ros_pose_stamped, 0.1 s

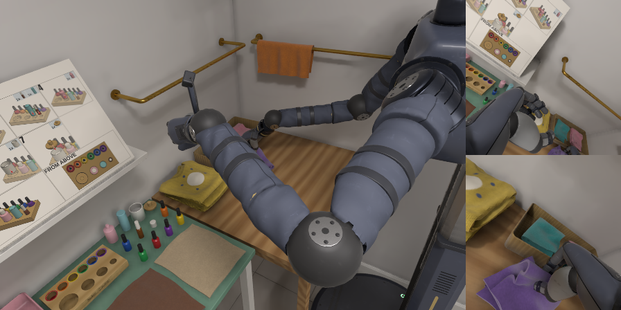R 628 -174 61, 3 -1 -100, 98 -17 3, 5, tips 14 31 125, 17 51 126, 4 51 127, -13 47 122, -28 49 110. L 563 245 457, 24 -90 -37, -89 -36 29, 31, tips 15 -24 124, 21 -69 125, 4 -70 125, -13 -70 121, -28 -72 109. Base. Camera 99 824 858, 43 -70 -58, -88 -47 -8
right_pose: {position: {x: 0.6280, y: -0.1745, z: 0.0605}, orientation: {x: 0.765, y: 0.644, z: 0.011, w: 0.013}}
right_gripper: {position: 0.0052}
right_thumb: {thumb_x: 0.0141, thumb_y: 0.0312, thumb_z: 0.1254}
right_index: {index_x: 0.0169, index_y: 0.0513, index_z: 0.1256}
right_middle: {middle_x: 0.0041, middle_y: 0.0515, middle_z: 0.1267}
right_ring: {ring_x: -0.0128, ring_y: 0.0471, ring_z: 0.1222}
right_little: {little_x: -0.0279, little_y: 0.0492, little_z: 0.1096}
left_pose: {position: {x: 0.5627, y: 0.2446, z: 0.4567}, orientation: {x: 0.729, y: -0.394, z: 0.385, w: 0.406}}
left_gripper: {position: 0.0307}
left_thumb: {thumb_x: 0.0151, thumb_y: -0.0239, thumb_z: 0.1242}
left_index: {index_x: 0.0209, index_y: -0.0693, index_z: 0.1251}
left_middle: {middle_x: 0.0040, middle_y: -0.0699, middle_z: 0.1252}
left_ring: {ring_x: -0.0128, ring_y: -0.0698, ring_z: 0.1213}
left_little: {little_x: -0.0278, little_y: -0.0719, little_z: 0.1089}
base: {forward: 0.0000, left: 0.0000, turn_left: 0.000}

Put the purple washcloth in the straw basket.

right_pose: {position: {x: 0.6281, y: -0.1748, z: 0.0610}, orientation: {x: 0.765, y: 0.644, z: 0.010, w: 0.013}}
right_gripper: {position: 0.0006}
right_thumb: {thumb_x: 0.0178, thumb_y: 0.0605, thumb_z: 0.1144}
right_index: {index_x: 0.0196, index_y: 0.0352, index_z: 0.1196}
right_middle: {middle_x: 0.0048, middle_y: 0.0419, middle_z: 0.1217}
right_ring: {ring_x: -0.0127, ring_y: 0.0467, ring_z: 0.1220}
left_pose: {position: {x: 0.5629, y: 0.2447, z: 0.4412}, orientation: {x: 0.729, y: -0.394, z: 0.385, w: 0.406}}
left_gripper: {position: 0.0305}
left_thumb: {thumb_x: 0.0148, thumb_y: -0.0234, thumb_z: 0.1239}
left_index: {index_x: 0.0214, index_y: -0.0692, index_z: 0.1249}
left_middle: {middle_x: 0.0041, middle_y: -0.0697, middle_z: 0.1251}
left_ring: {ring_x: -0.0131, ring_y: -0.0700, ring_z: 0.1220}
left_little: {little_x: -0.0277, little_y: -0.0720, little_z: 0.1089}
